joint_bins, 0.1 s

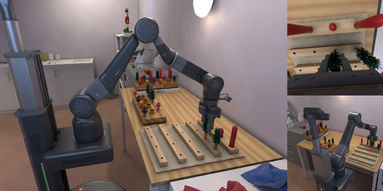R joints 9 49 70 0 60 -9, 626 -154 103, 0 0 -100, 1 -100 0, 30. Torso joints 410. Base. Camera 163 -826 550, 20 92 -35, 97 -22 -1

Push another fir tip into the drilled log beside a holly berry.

128 124 126 128 133 128 66 128 128 128 128
